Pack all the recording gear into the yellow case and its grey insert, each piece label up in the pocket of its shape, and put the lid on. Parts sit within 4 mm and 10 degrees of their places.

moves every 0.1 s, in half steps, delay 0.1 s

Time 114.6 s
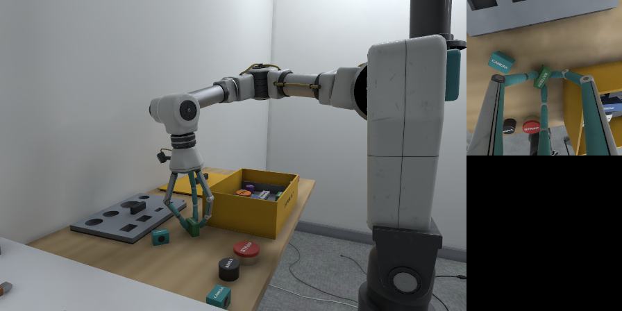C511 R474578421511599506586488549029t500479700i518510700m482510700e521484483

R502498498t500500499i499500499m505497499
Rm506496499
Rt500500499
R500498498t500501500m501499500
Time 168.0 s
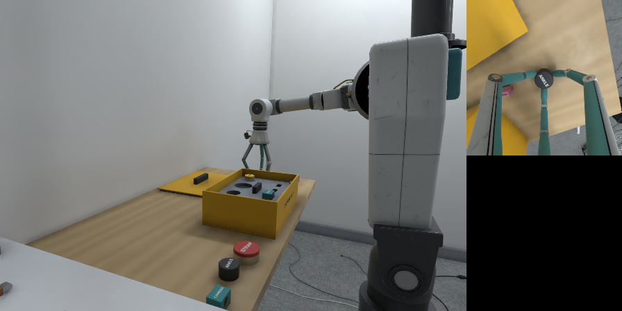C511 R527579541500600500599500516039t500474700i522513700m477513700e607492504

Rt500504499i495497498m505497499
Rt500508498i489493496m510494497
Rt500509498
R500490498
R500478496
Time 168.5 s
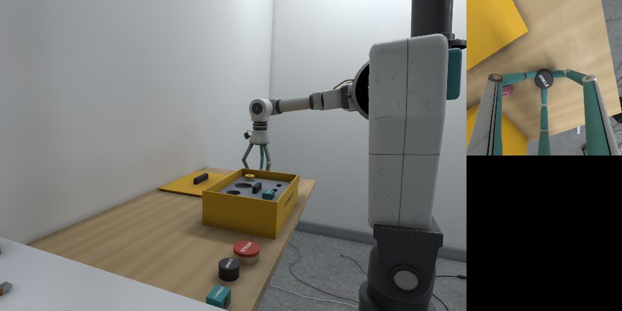C511 R527579541500600500599500516037t500475699i521513699m478512700e607492504

R498448486
R491416469
R481386436500498500500
R472372406500496500500
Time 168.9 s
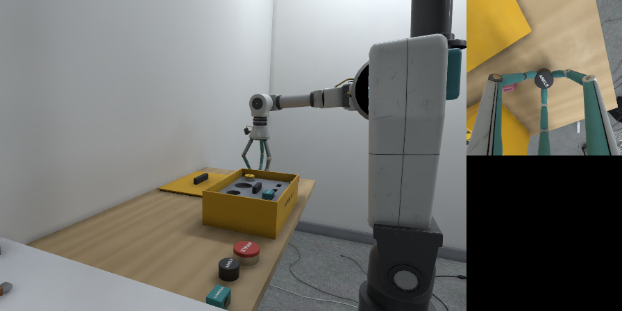C511 R526572539500600500599500516037t500475699i521513699m478512700e608491503

R465386379500494500500
R461410365500492498500t500509498i489492496m511494496
R457444358498490498500t500510498i487492496m512493496
R455470356498490498500t500511497i486491495m514492495
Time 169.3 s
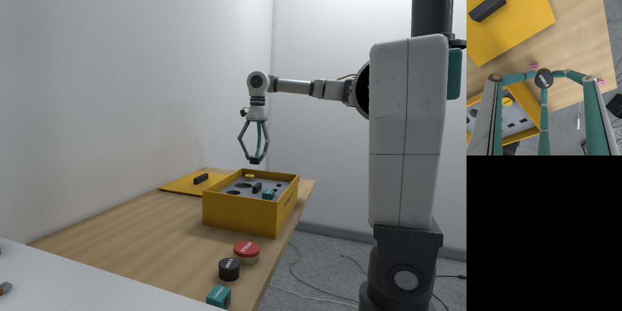C511 R520553521499600501598501519037t500475699i521512699m478512700e608489503

R455488356498488500500e459482510
R456496354498486500500t500509498i488492497m511494497e451478509
R456496354498486500500t500507498i490494497m508495497e441478508
R456498354498486500500t500508498i489493497m510494497e429478508
